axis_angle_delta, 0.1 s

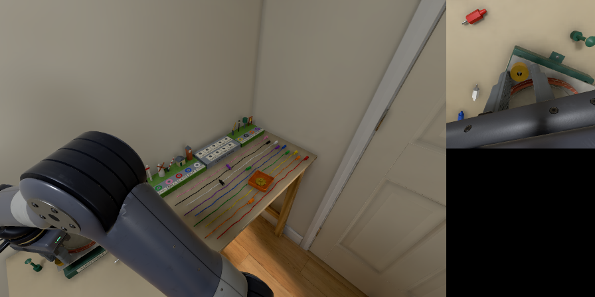R 475 269 869, 0 1 -100, 75 66 0, 31. Base. Camera 6 97 1428, 59 -52 -62, -66 -75 0

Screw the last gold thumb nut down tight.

position: 0.0 0.0 -0.1; rotation: 0.01 -0.01 1.00 22.5; gripper: 1.4
base: 0.0 0.0 0.0
